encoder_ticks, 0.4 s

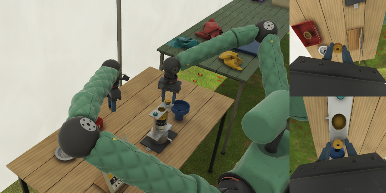R joints 136 38 -125 118 -61 72 130, 642 -136 236, 0 0 -100, 91 41 0, 44. L joints 132 37 -122 103 -59 80 127, 744 161 291, 0 1 -100, -96 29 0, 27. Torso joints 453. Base. Camera -121 862 1169, 55 -59 -59, -71 -70 4
3592,2486,621,3396,1359,2870,3527,44,3555,2467,659,3224,1372,2961,3495,27,453,0,0,2048

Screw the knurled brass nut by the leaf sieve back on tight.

3601,2498,653,3381,1378,2914,3412,41,3575,2405,692,3278,1412,2933,3596,0,453,0,0,2048
